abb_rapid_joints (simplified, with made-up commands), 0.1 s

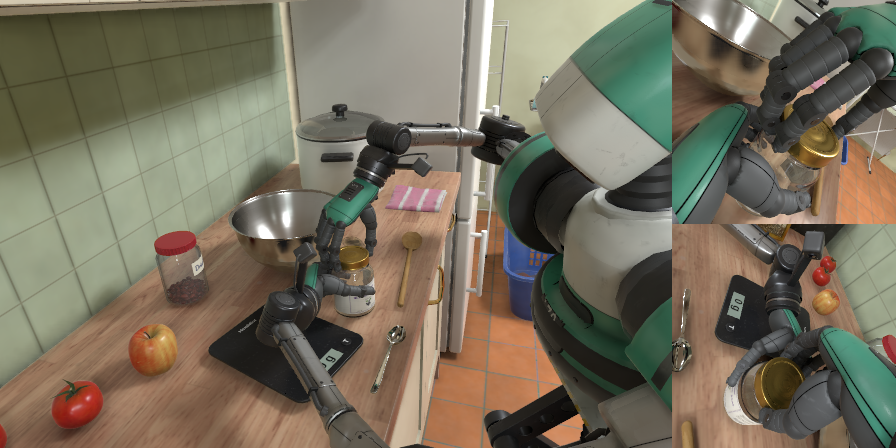R joints -52 85 75 137 96 -66 6, 382 -241 113, 0 0 -100, 79 62 0, 59, tips 18 12 124, 21 86 125, 3 86 125, -12 80 122, -28 82 109. L joints 68 3 -70 70 122 -56 5, 378 -245 58, -82 -44 -36, -48 88 0, 68, tips 16 -5 125, 21 -88 125, 4 -90 125, -12 -90 121, -27 -87 109. Torso joints 231. Camera 365 471 525, 5 -90 -44, -100 -3 -6
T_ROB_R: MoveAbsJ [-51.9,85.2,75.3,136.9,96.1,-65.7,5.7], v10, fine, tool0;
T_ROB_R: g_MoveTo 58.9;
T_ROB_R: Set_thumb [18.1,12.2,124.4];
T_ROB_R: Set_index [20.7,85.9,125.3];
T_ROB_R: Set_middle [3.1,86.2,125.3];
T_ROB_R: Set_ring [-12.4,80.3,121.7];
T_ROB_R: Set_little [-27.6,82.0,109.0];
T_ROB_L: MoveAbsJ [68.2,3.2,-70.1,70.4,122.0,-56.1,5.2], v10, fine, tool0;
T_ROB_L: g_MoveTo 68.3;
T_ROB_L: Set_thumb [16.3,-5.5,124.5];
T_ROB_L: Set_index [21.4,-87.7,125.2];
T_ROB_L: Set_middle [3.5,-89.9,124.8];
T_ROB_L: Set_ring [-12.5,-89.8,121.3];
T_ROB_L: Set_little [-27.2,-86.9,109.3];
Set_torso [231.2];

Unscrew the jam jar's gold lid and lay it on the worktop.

T_ROB_R: MoveAbsJ [-51.3,87.1,73.2,131.2,107.6,-65.8,-15.8], v300, fine, tool0;
T_ROB_R: g_MoveTo 44.1;
T_ROB_R: Set_thumb [18.5,53.3,113.2];
T_ROB_R: Set_index [20.2,61.8,122.3];
T_ROB_R: Set_middle [4.6,71.4,123.2];
T_ROB_R: Set_ring [-12.3,79.6,121.6];
T_ROB_R: Set_little [-27.6,81.8,109.0];
T_ROB_L: MoveAbsJ [68.4,2.7,-70.0,69.7,122.2,-56.7,5.0], v30, fine, tool0;
T_ROB_L: g_MoveTo 53.7;
T_ROB_L: Set_thumb [16.2,-49.5,115.5];
T_ROB_L: Set_index [20.9,-65.4,123.2];
T_ROB_L: Set_middle [3.8,-75.5,123.1];
T_ROB_L: Set_ring [-12.6,-82.5,121.4];
T_ROB_L: Set_little [-26.7,-85.8,109.6];
